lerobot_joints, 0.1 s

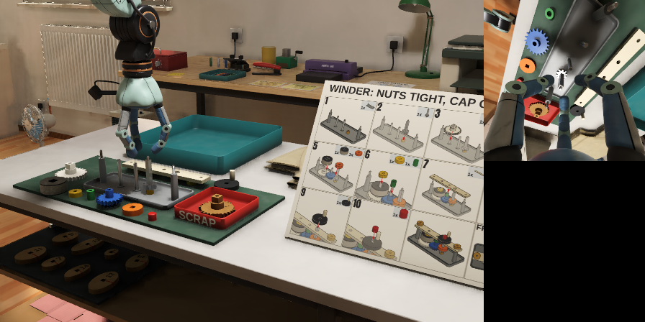R joints 3 32 101 1 41 -3, 490 -23 115, -1 0 -100, 100 0 -1, 38, tips 0 -27 147, 23 14 147, -23 13 146. Torso joints 276. Base. Camera -369 -826 460, 80 52 -31, 54 -84 -1
{"j1.pos": 2.6, "j2.pos": 31.6, "j3.pos": 100.6, "j4.pos": 0.7, "j5.pos": 40.6, "j6.pos": -2.8, "grip.pos": 27, "thumb_x.pos": 0.0, "thumb_y.pos": -26.8, "thumb_z.pos": 146.9, "index_x.pos": 23.5, "index_y.pos": 13.5, "index_z.pos": 146.7, "middle_x.pos": -23.3, "middle_y.pos": 13.0, "middle_z.pos": 146.3, "t1.pos": 276.3, "forward.pos": 0.0, "left.pos": 0.0, "turn_left.pos": 0.0}

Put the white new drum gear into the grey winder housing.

{"j1.pos": -3.3, "j2.pos": 31.8, "j3.pos": 100.5, "j4.pos": 0.0, "j5.pos": 40.5, "j6.pos": 3.5, "grip.pos": 26, "thumb_x.pos": 0.0, "thumb_y.pos": -26.8, "thumb_z.pos": 146.9, "index_x.pos": 23.4, "index_y.pos": 13.5, "index_z.pos": 146.9, "middle_x.pos": -22.9, "middle_y.pos": 13.0, "middle_z.pos": 146.4, "t1.pos": 276.3, "forward.pos": 0.0, "left.pos": 0.0, "turn_left.pos": 0.0}
